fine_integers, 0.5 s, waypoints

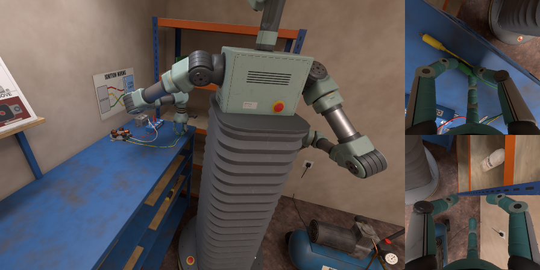R 200 -317 838, 55 25 -80, 64 -74 21, 59, tips 0 -38 146, 32 19 147, -32 19 147. L 362 279 867, 2 -1 -100, -74 -67 -1, 24, tips 0 10 147, 34 -19 146, -9 -5 147. Base. Camera -654 284 1427, 87 -12 -48, -9 -99 9
20026,-31658,83767,-27348,-11235,-9908,5906,0,-3765,14630,3240,1876,14657,-3233,1899,14683,36159,27928,86734,-28739,12661,-398,2364,0,1013,14692,3402,-1932,14641,-884,-510,14686,0,0,0

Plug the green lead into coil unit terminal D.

20002,-31648,83779,-27350,-11240,-9919,5966,0,-3841,14711,3241,1940,14671,-3338,1941,14673,35917,28062,88427,-27636,12206,-6614,2325,0,1001,14690,3369,-1907,14640,-875,-492,14685,-8,-4,4
